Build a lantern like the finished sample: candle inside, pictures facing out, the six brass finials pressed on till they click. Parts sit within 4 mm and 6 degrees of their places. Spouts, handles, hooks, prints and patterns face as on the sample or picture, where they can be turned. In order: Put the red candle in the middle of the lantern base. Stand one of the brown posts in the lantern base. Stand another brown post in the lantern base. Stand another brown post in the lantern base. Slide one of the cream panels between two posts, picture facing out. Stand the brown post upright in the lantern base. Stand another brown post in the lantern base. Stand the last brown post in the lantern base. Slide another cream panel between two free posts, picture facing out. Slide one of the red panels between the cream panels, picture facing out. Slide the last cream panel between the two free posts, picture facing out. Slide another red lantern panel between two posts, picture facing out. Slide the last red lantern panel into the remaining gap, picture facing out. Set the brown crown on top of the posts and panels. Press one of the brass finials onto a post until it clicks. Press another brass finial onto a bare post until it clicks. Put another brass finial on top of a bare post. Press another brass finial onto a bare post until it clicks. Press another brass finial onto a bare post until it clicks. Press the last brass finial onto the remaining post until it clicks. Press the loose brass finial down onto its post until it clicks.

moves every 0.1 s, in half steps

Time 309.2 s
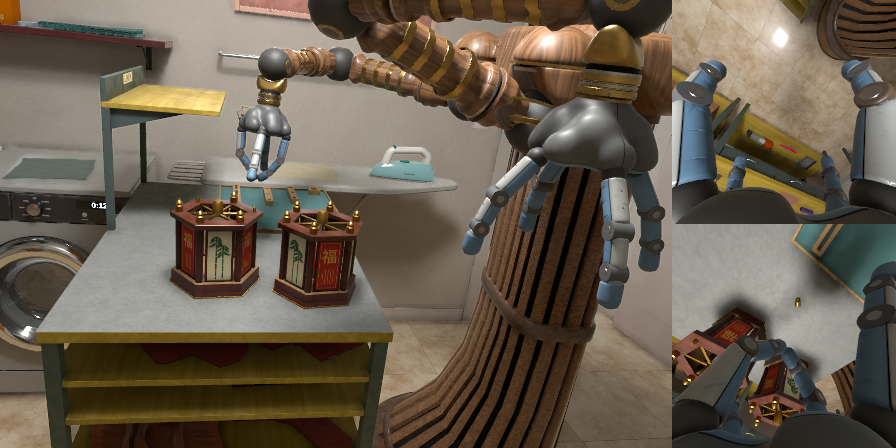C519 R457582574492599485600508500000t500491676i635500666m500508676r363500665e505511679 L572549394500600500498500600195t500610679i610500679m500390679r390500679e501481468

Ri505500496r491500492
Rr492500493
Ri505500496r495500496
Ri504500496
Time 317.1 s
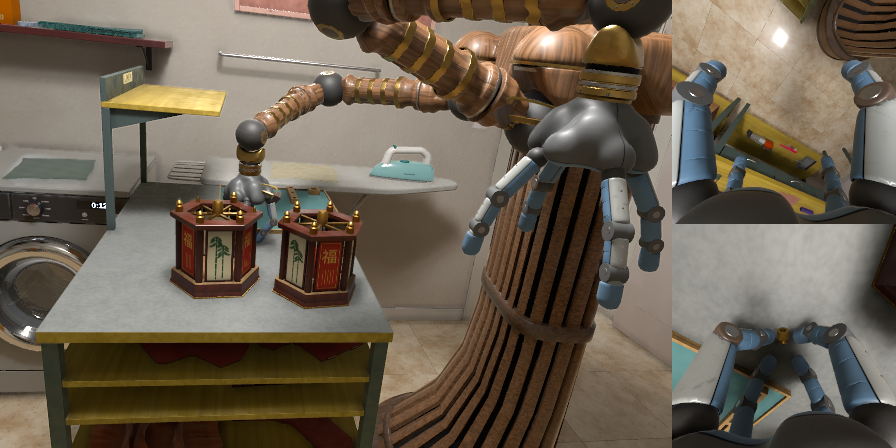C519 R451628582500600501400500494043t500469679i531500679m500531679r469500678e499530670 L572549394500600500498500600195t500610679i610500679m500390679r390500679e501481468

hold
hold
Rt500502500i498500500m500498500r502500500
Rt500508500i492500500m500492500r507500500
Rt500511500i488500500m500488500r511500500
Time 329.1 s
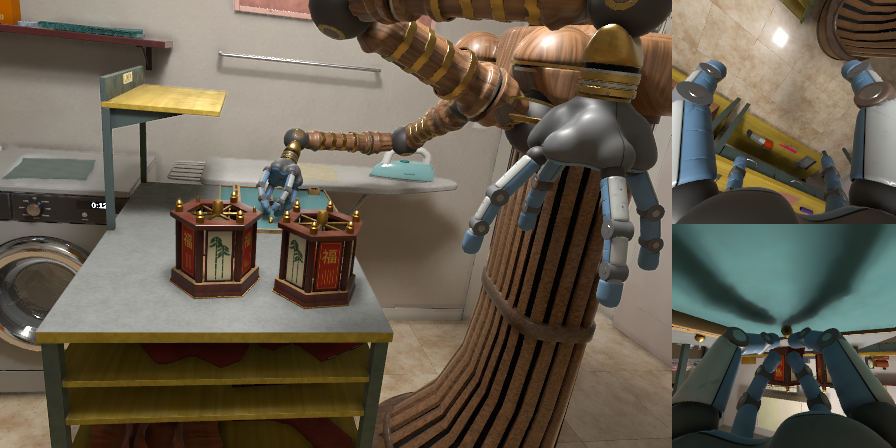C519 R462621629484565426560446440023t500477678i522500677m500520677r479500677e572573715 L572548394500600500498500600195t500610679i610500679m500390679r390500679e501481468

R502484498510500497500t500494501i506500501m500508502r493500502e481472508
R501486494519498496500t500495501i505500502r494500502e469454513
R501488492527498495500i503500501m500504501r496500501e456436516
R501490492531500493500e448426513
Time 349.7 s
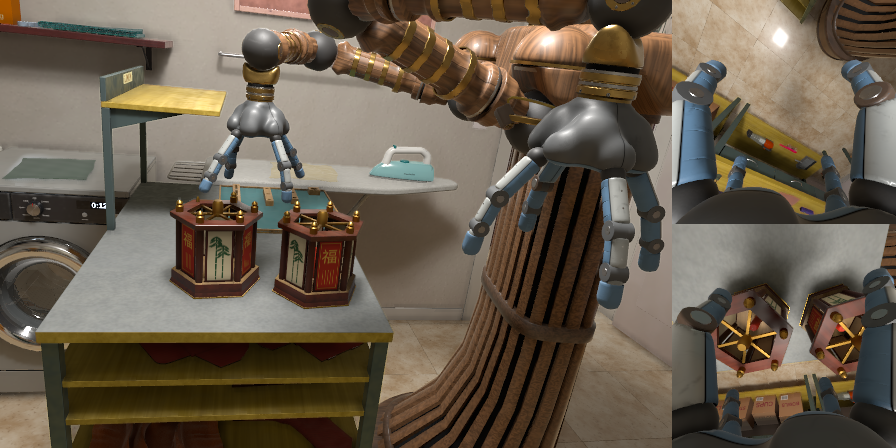C519 R462574527500600500572500430188t500396681i631500669m500604681r369500669e489502628 L572549394500600500498500600195t500610679i610500679m500390679r390500679e501481468

Ri512500490r487500490
Rt500500499
R501494508t500510500i504500496m500495500
R500484518t500513500m500489500
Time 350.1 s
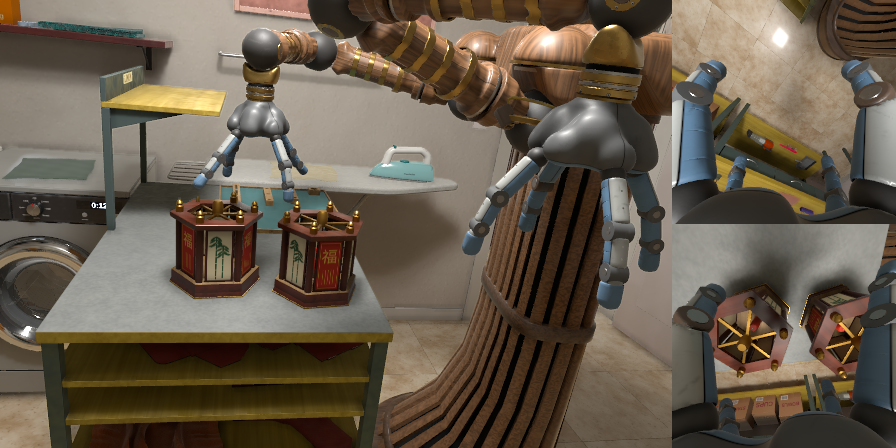C519 R462573528500600500572500430195t500392679i641500662m500608679r355500658e489502629 L572549394500600500498500600195t500610679i610500679m500390679r390500679e501481468

R496482536500504502500t500512500m500488500
R494492564500510502500t500508500m500489500e509492551
R490504581500512502500t500506500m500489500e511498565
R487516585500514502500t500505500m500489500e513508570
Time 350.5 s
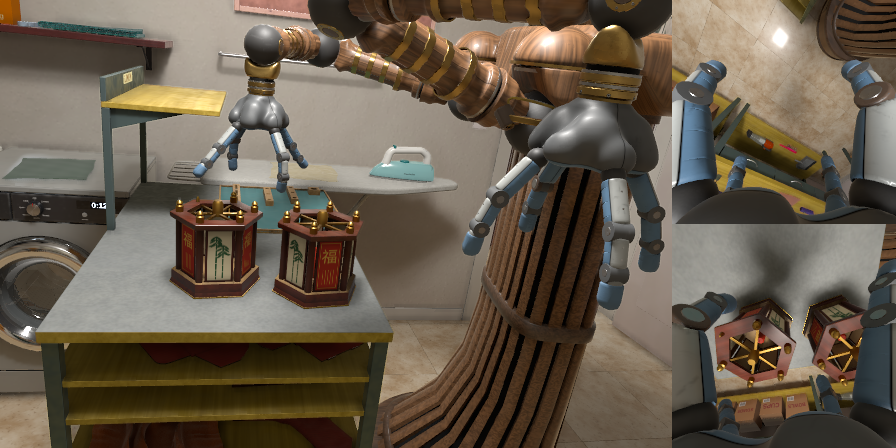C519 R460572537499600500568501427171t500405679i641500662m500595679r354500658e491500640 L572549394500600500498500600195t500610679i610500679m500390679r390500679e501481468

R489524585498516500500t500505500m500489500e515514572
R489526585500516500500t500507500m500489500e517516570
R488524583500514502500t500507500m500488500e519512566
R490524583500514502500t500508500m500488500e522512565
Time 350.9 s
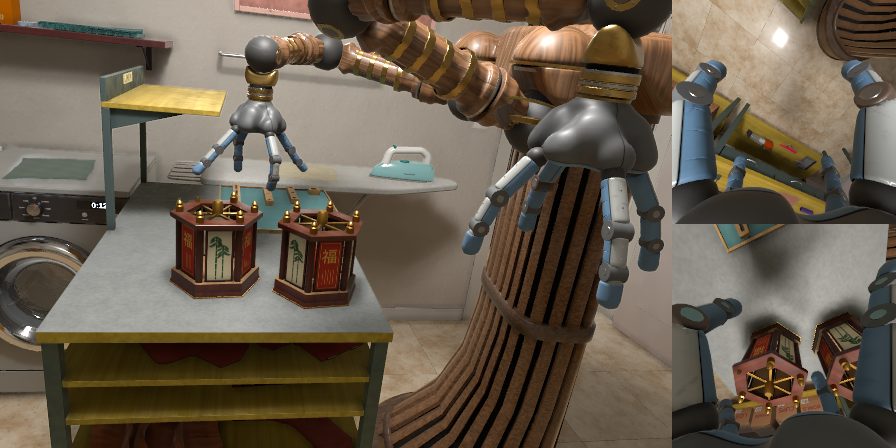C519 R457577556498600499559501419149t500412679i641500662m500581679r354500658e495502657 L572549394500600500498500600195t500610679i610500679m500390679r390500679e501481468

R491524586500516502500t500508500m500488500e524514563
R489526585500516502500t500508500m500488500e526514561
R487526585500516502500t500508500m500488500e526514557
R489524585500516502500t500508500m500488500e528516557
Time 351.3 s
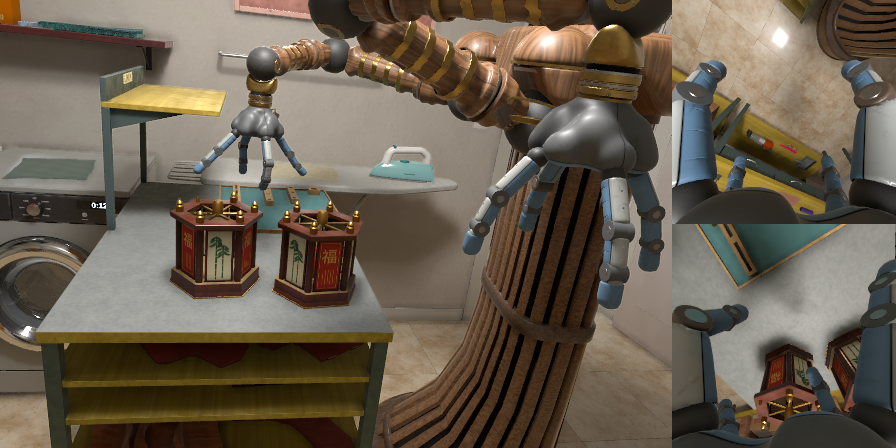C519 R453584577496600499547501412122t500423679i641500662m500565679r354500658e501504672 L572549394500600500498500600195t500610679i610500679m500390679r390500679e501481468

R490524583500514502500t500508500m500488500e531516555
R490524583500514502500t500510500m500488500e531516551
R489526585500516502500t500511500m500487500e535516554
R489526585500516504500t500512500m500487500e535514550
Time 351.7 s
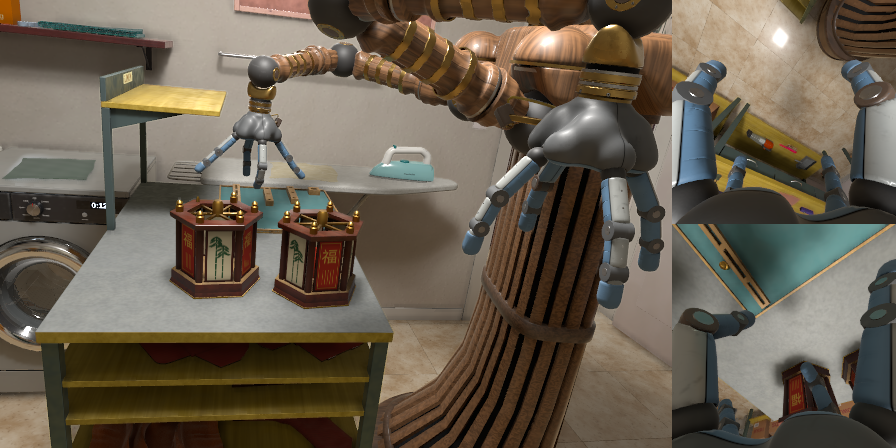C519 R450590596494600499537501407096t500435679i641500662m500551679r354500658e509508685 L572549394500600500498500600195t500610679i610500679m500390679r390500679e501481468

R490524583498516504500t500513500m500487500e535518548
R488522583498516502500t500513500m500487500e534520544
R488526583500514502500t500513500m500487500e534516540
R490534581500514502500t500513500m500487500e533518535
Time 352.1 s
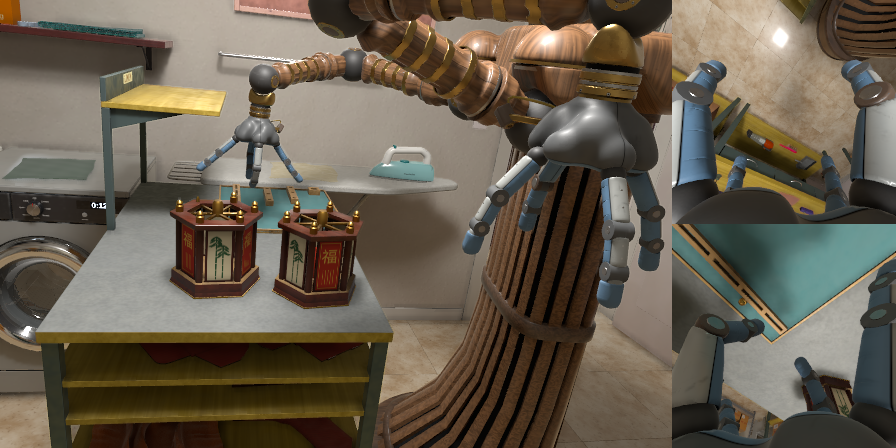C519 R447596614493600498525500403065t500451679i641500662m500536679r354500658e518511696 L573549394500600500498500600195t500610679i610500679m500390679r390500679e501481468

R490540575500512502500t500513499m500488499
R491550567500508502500t500513499m500493499
R488560557t500513500m500496500
R481564546t500512500m500498500e505538507
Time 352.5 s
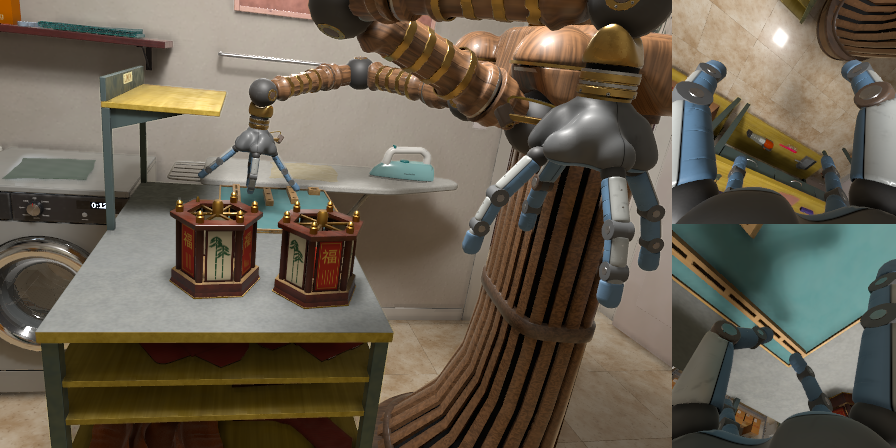C519 R444607630492600498519500402038t500467679i641500662m500525679r354500658e524518703 L573549394500600500498500600195t500610679i610500679m500390679r390500679e501481468

R467556531t500502499m500494498e485532488
R444534514t500511494i502500498m500480490r503500502e471526473
R438516500t500502500i505500496m500499500r500500499e460520462
R450506493t500510497i503500498m500490495r501500501e463514464
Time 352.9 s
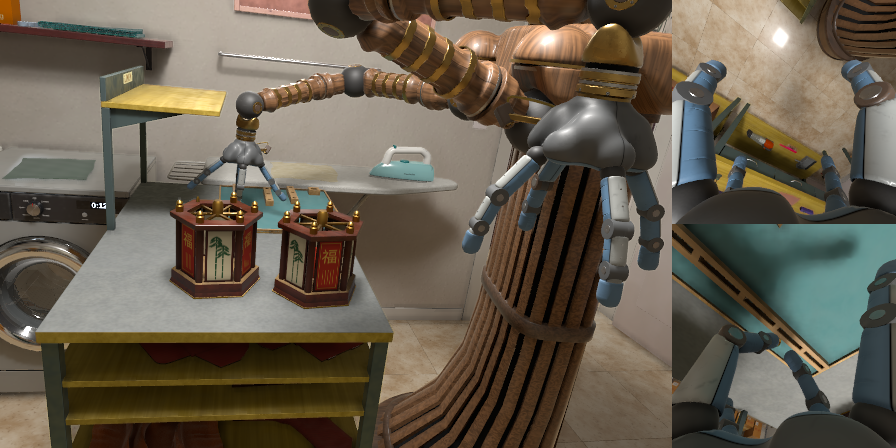C519 R433616634492600498519500402015t500478676i641500662m500513674r357500660e519524698 L572549394500600500498500600195t500610679i610500679m500390679r390500679e501481468

R471498493t500514493i499500500m500484489r507500505e476506475
R488494497t500498502i503500497m500508503r499500499
hold
Rt500490506i505500496
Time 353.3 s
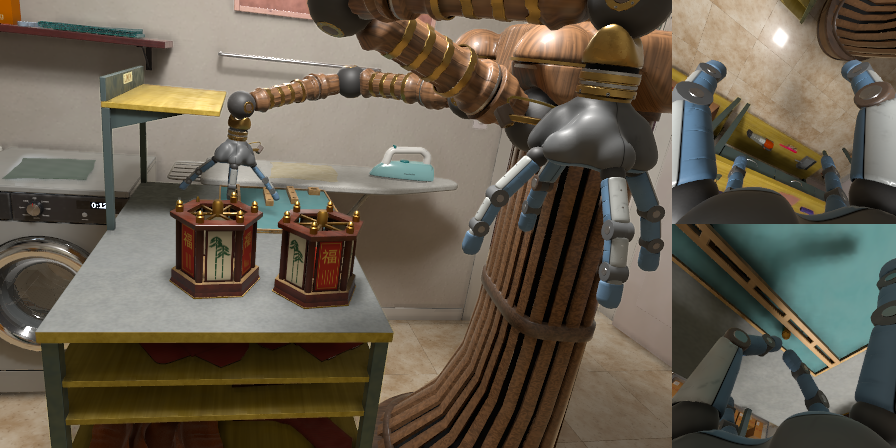C519 R429616633492600499519500402017t500479677i644500659m500516675r357500660e517524696 L572549394500600500498500600195t500610679i610500679m500390679r390500679e501480467

Rr497500498
hold
hold
R502498498
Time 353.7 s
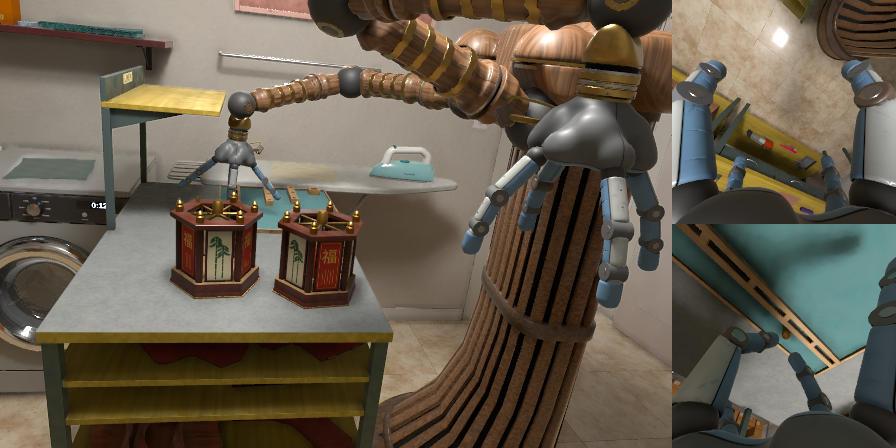C519 R429616633492600499519500402027t500476679i646500657m500523678r353500657e517524696 L572549394500600500498500600195t500610679i610500679m500390679r390500679e501480468

hold
hold
hold
R502508500500502500500
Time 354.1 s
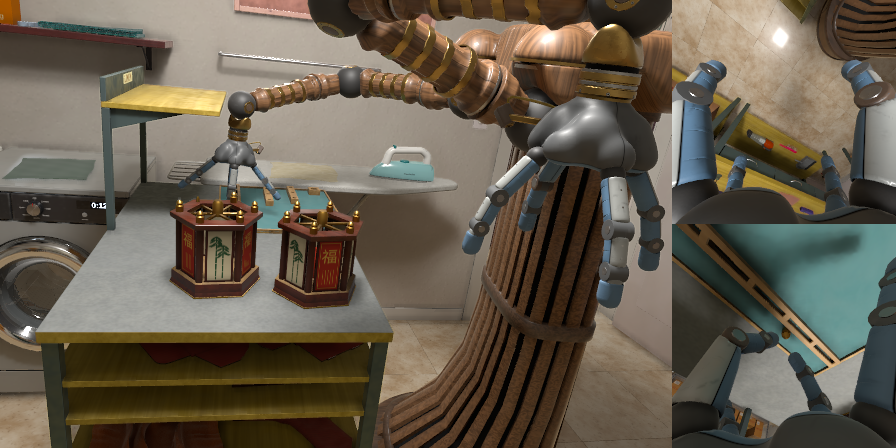C519 R429616633491600499519500402027t500476679i646500657m500523678r354500657e517524695 L572549394500600500498500600195t500610679i610500679m500390679r390500679e501480468

R502520498
R502532498
R502538500
R502534500
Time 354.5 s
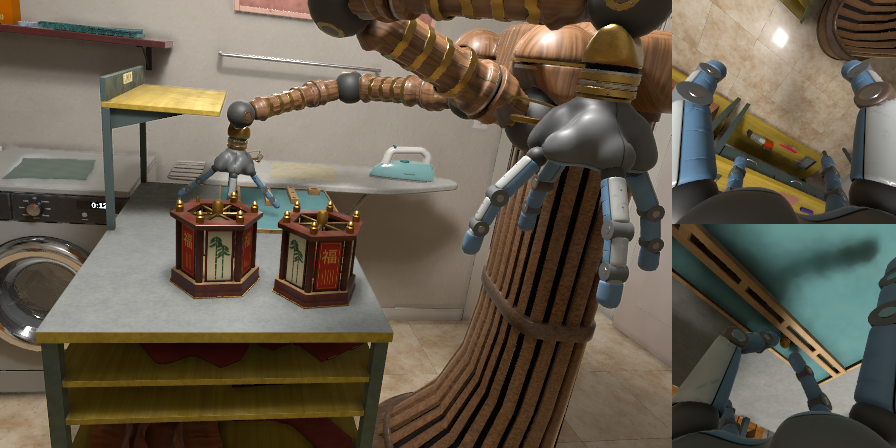C519 R429624633492600499518500402027t500476679i646500657m500523678r354500657e516529695 L572549394500600500498500600195t500610679i610500679m500390679r390500679e501480468

R502522500
R502510500
hold
hold
hold
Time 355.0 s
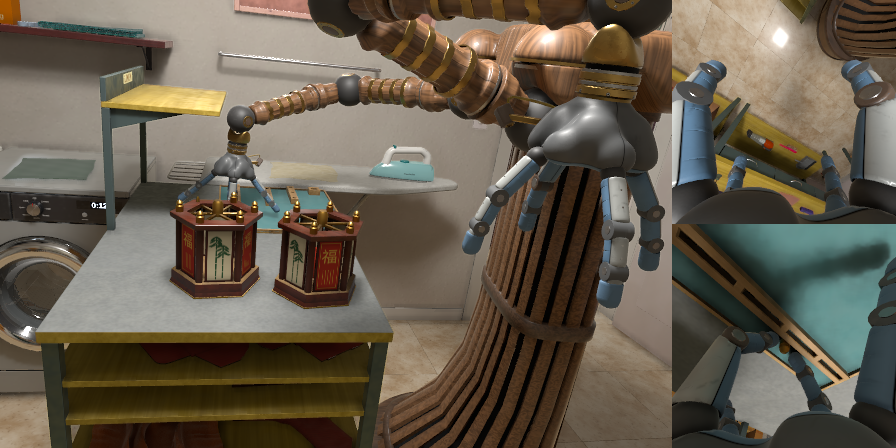C519 R429626633492600499518500402027t500476679i646500657m500523678r354500657e516531694 L572549394500600500498500600195t500610679i610500679m500390679r390500679e501480468

Rt500505500m500495500
Rt500511500m500490500
Rt500502499i499500501m500497499r501500501
Rt500505497i496500503m500492496r504500503
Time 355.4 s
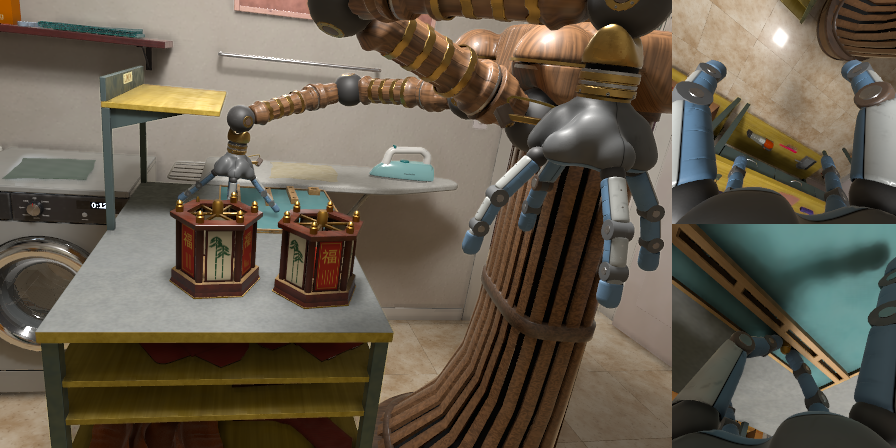C519 R429626633492600499518500402014t500483679i646500657m500517679r354500658e516531694 L572549394500600500498500600195t500610679i610500679m500390679r390500679e501480468

Rt500507496i491500507m500489494r509500507
Rm500490496r508500507
Ri492500506r508500506
Ri492500506r508500506
